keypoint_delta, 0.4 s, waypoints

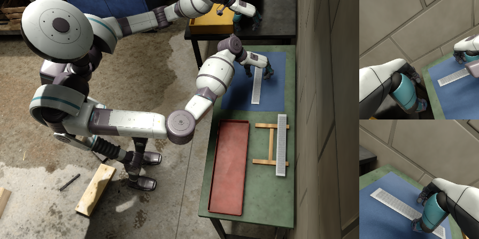R 115 1319 990, 2 100 -1, 98 -2 -19, 52, tips 21 19 154, 30 92 155, 6 92 154. L 86 1214 1209, 1 100 -1, -100 1 7, 54, tips 21 -21 153, 30 -95 155, 6 -95 154. Base. Camera 2190, -18 85 50, 98 21 0

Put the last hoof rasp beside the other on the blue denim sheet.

R506467423511501498502498500t500504499i500501500m500501500 L500500499495499501504499501t500500500i500501500m500500500 B500500500
